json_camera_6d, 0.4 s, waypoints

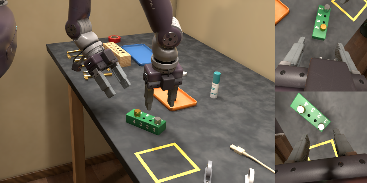R 62 31 977, -5 79 62, 96 -13 25, 56. L -60 -10 1068, 55 84 1, -53 35 -77, 72. Camera 583, 4 -89 -46
{"right": {"position": [0.062, 0.031, 0.977], "rotation": [-0.274, -0.605, 0.748, 0.960, -0.130, 0.246], "gripper": 0.056}, "left": {"position": [-0.060, -0.010, 1.068], "rotation": [0.652, -0.417, -0.633, -0.527, 0.351, -0.774], "gripper": 0.072}}

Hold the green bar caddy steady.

{"right": {"position": [0.060, 0.054, 0.995], "rotation": [-0.271, -0.557, 0.785, 0.960, -0.102, 0.259], "gripper": 0.056}, "left": {"position": [-0.048, 0.016, 1.071], "rotation": [0.644, -0.375, -0.667, -0.563, 0.358, -0.745], "gripper": 0.072}}
